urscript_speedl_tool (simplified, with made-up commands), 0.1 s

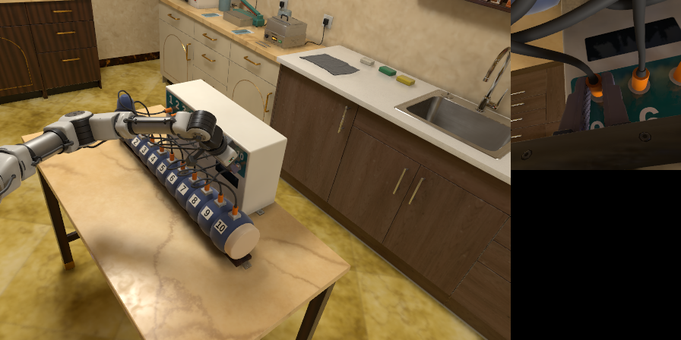R 17 680 917, 41 83 37, -66 -1 76, 14. Base. Camera 1687, 8 59 80, 99 -13 0

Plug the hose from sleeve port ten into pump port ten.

speedl(in_tool([-0.027, -0.001, 0.017, 0.00, 0.00, 0.00]), a=5)
rq_move(254)
set_base([0.000, 0.000, 0.00])
